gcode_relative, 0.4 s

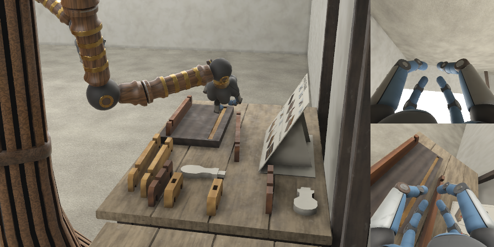R 690 18 943, 41 67 -62, 73 -65 -22, 39, tips 0 -29 178, 30 0 178, 0 29 179, -30 0 179. L 336 673 1036, 40 69 -61, -76 -13 -64, 41, tips 0 30 179, 30 0 178, 0 -30 179, -30 0 179. Base. Camera -210 -1655 1500, 38 87 -33, 92 -40 0

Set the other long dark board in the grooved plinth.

T1 G91 G1 X16.3 Y-59.0 Z-20.4 A6.0 B11.6 C-9.3 S39.2
T2 G91 G1 X0.0 Y0.0 Z0.0 A0.0 B0.0 C0.0 S41.1
